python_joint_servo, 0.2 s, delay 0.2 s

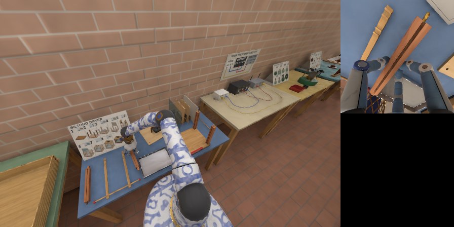R joints 14 74 49 84 117 -51 -41, 564 157 780, -1 4 -100, 8 -100 -4, 16, tips 0 -27 146, 7 8 140, -7 8 140. Torso joints 585. Base. Camera 14 112 1617, 66 -35 -67, -47 -88 0
arm.servo_j([0.252, 1.296, 0.852, 1.470, 2.040, -0.890, -0.710])
arm.gripper.move(0.016)
arm.move_thumb(0.000, -0.027, 0.146)
arm.move_index(0.007, 0.008, 0.140)
arm.move_middle(-0.007, 0.008, 0.140)
torso.move(0.585)
base.move(0.000, 0.000, 0.000)

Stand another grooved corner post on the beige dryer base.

arm.servo_j([0.300, 1.286, 0.888, 1.494, 2.067, -0.880, -0.746])
arm.gripper.move(0.001)
arm.move_thumb(0.000, 0.003, 0.128)
arm.move_index(0.009, -0.010, 0.136)
arm.move_middle(-0.008, -0.012, 0.135)
